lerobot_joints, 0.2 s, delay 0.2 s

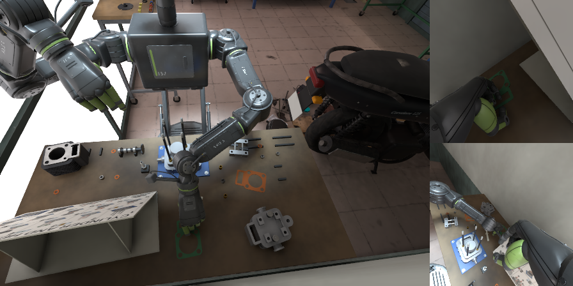R joints 101 38 -49 97 98 -96 36, 429 -104 1141, -14 21 -97, 82 57 0, 11, tips 15 28 124, 16 64 126, 6 43 74, -10 40 66, -21 39 59. L joints 87 14 -99 72 51 -64 77, 640 32 796, 6 -4 -100, -99 -10 -6, 7, tips 17 -32 106, 18 -63 108, 6 -43 74, -10 -40 66, -22 -39 60. Torso joints 296. Base. Camera 797 87 1498, -55 8 -83, 9 100 3
{"right_j1.pos": 100.9, "right_j2.pos": 37.7, "right_j3.pos": -49.2, "right_j4.pos": 97.4, "right_j5.pos": 98.4, "right_j6.pos": -96.4, "right_j7.pos": 35.9, "right_grip.pos": 11, "right_thumb_x.pos": 15.2, "right_thumb_y.pos": 27.9, "right_thumb_z.pos": 124.5, "right_index_x.pos": 15.6, "right_index_y.pos": 64.4, "right_index_z.pos": 125.5, "right_middle_x.pos": 5.8, "right_middle_y.pos": 43.2, "right_middle_z.pos": 74.5, "right_ring_x.pos": -9.8, "right_ring_y.pos": 40.0, "right_ring_z.pos": 65.8, "right_little_x.pos": -21.5, "right_little_y.pos": 38.8, "right_little_z.pos": 59.4, "left_j1.pos": 87.0, "left_j2.pos": 14.5, "left_j3.pos": -98.5, "left_j4.pos": 72.2, "left_j5.pos": 51.1, "left_j6.pos": -63.6, "left_j7.pos": 76.9, "left_grip.pos": 7, "left_thumb_x.pos": 17.4, "left_thumb_y.pos": -31.5, "left_thumb_z.pos": 105.8, "left_index_x.pos": 18.1, "left_index_y.pos": -62.7, "left_index_z.pos": 107.7, "left_middle_x.pos": 6.4, "left_middle_y.pos": -43.4, "left_middle_z.pos": 73.9, "left_ring_x.pos": -9.8, "left_ring_y.pos": -40.4, "left_ring_z.pos": 66.3, "left_little_x.pos": -21.5, "left_little_y.pos": -39.0, "left_little_z.pos": 59.9, "t1.pos": 295.8, "forward.pos": 0.0, "left.pos": 0.0, "turn_left.pos": 0.0}

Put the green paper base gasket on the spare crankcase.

{"right_j1.pos": 100.9, "right_j2.pos": 37.7, "right_j3.pos": -49.2, "right_j4.pos": 97.4, "right_j5.pos": 98.4, "right_j6.pos": -96.4, "right_j7.pos": 35.9, "right_grip.pos": 11, "right_thumb_x.pos": 15.4, "right_thumb_y.pos": 27.9, "right_thumb_z.pos": 124.4, "right_index_x.pos": 15.5, "right_index_y.pos": 64.8, "right_index_z.pos": 125.6, "right_middle_x.pos": 5.7, "right_middle_y.pos": 43.1, "right_middle_z.pos": 74.4, "right_ring_x.pos": -9.8, "right_ring_y.pos": 40.0, "right_ring_z.pos": 65.8, "right_little_x.pos": -21.3, "right_little_y.pos": 38.8, "right_little_z.pos": 59.5, "left_j1.pos": 87.0, "left_j2.pos": 14.6, "left_j3.pos": -98.5, "left_j4.pos": 72.4, "left_j5.pos": 51.1, "left_j6.pos": -63.7, "left_j7.pos": 77.0, "left_grip.pos": 3, "left_thumb_x.pos": 17.4, "left_thumb_y.pos": -36.1, "left_thumb_z.pos": 106.3, "left_index_x.pos": 18.1, "left_index_y.pos": -57.7, "left_index_z.pos": 107.7, "left_middle_x.pos": 6.4, "left_middle_y.pos": -44.0, "left_middle_z.pos": 73.2, "left_ring_x.pos": -9.8, "left_ring_y.pos": -40.4, "left_ring_z.pos": 66.3, "left_little_x.pos": -21.3, "left_little_y.pos": -39.0, "left_little_z.pos": 60.0, "t1.pos": 295.7, "forward.pos": -0.1, "left.pos": 0.0, "turn_left.pos": 0.0}
